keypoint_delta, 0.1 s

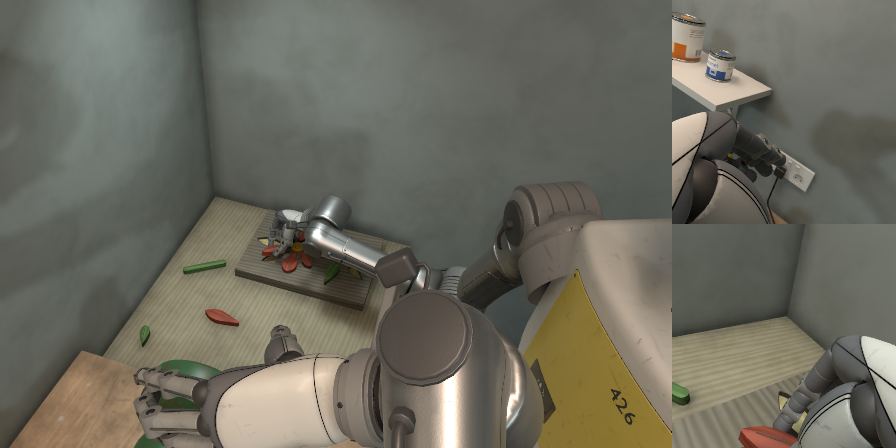R -75 976 924, -38 91 -16, -41 -1 91, 8, tips 16 32 134, 17 65 136, 7 48 68, -11 47 60. L -69 410 251, -43 60 68, 84 0 54, 104, tips 9 10 133, 25 -112 135, 6 -113 135, -11 -113 131. Camera 1039, 6 69 72, 100 -9 0

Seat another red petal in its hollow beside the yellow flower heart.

R502508499494499509502500495t501512497i501489497m500500500r500500500 L500500500500500500500500500
